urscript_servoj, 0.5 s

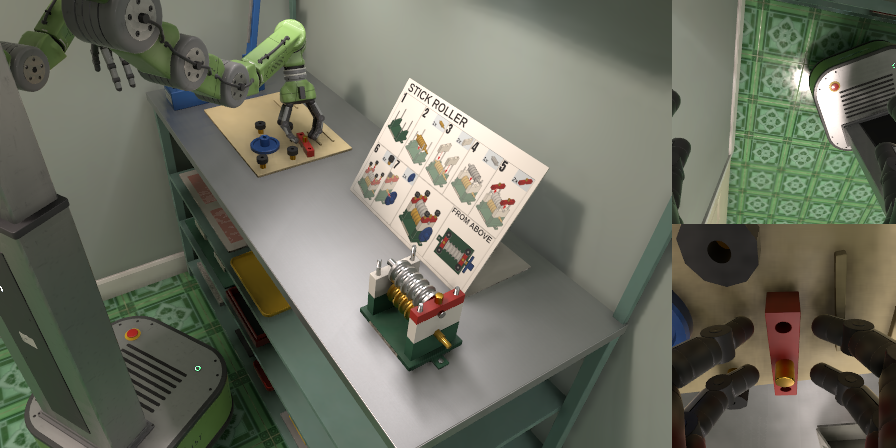R joints -3 43 -2 54 109 141 166, 582 -233 35, -24 -27 -93, 75 -66 0, 36, tips 19 -26 146, 18 26 147, -18 26 146, -18 -26 146. L joints 10 -38 92 64 74 -164 132, 418 257 161, 0 0 -100, -38 -92 0, 126, tips 18 74 147, 18 -74 147, -18 -74 147, -18 74 147. Torso joints 717. Base. Camera -535 -936 809, 68 36 -63, 48 -88 2
servoj([-0.0593, 0.7577, -0.0361, 0.9387, 1.9052, 2.4666, 2.8985]) # right
rq_move(182) # right
set_thumb([0.019, -0.026, 0.146]) # right
set_index([0.018, 0.026, 0.147]) # right
set_middle([-0.018, 0.026, 0.146]) # right
set_ring([-0.018, -0.026, 0.146]) # right
servoj([0.1761, -0.6577, 1.6062, 1.1139, 1.2998, -2.8654, 2.3019]) # left
rq_move(0) # left
set_thumb([0.018, 0.074, 0.147]) # left
set_index([0.018, -0.074, 0.147]) # left
set_middle([-0.018, -0.074, 0.147]) # left
set_ring([-0.018, 0.074, 0.147]) # left
set_torso([0.717])
set_base([0.000, 0.000, 0.0000])

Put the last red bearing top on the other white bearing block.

servoj([-0.0581, 0.7583, -0.0365, 0.9379, 1.9058, 2.4652, 2.8981]) # right
rq_move(200) # right
set_thumb([0.019, -0.021, 0.146]) # right
set_index([0.018, 0.021, 0.147]) # right
set_middle([-0.018, 0.022, 0.146]) # right
set_ring([-0.018, -0.021, 0.146]) # right
set_base([0.000, 0.000, -0.0001])
